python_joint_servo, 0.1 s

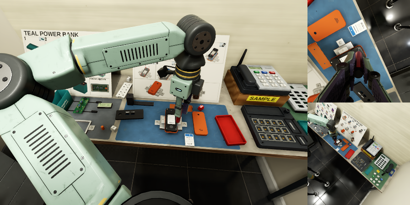R joints -59 111 69 124 61 94 -131, 577 -60 945, 0 0 -100, -88 48 0, 12. Torso joints 588. Base. Head 4 45. Camera 237 5 1319, 70 5 -71, 6 -100 0
arm.servo_j([-1.023, 1.938, 1.210, 2.163, 1.069, 1.646, -2.293])
arm.gripper.move(0.012)
torso.move(0.588)
base.move(0.000, 0.000, 0.000)
head.move(0.065, 0.789)

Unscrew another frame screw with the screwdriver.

arm.servo_j([-1.022, 1.938, 1.206, 2.158, 1.064, 1.651, -2.285])
arm.gripper.move(0.000)
head.move(0.062, 0.789)
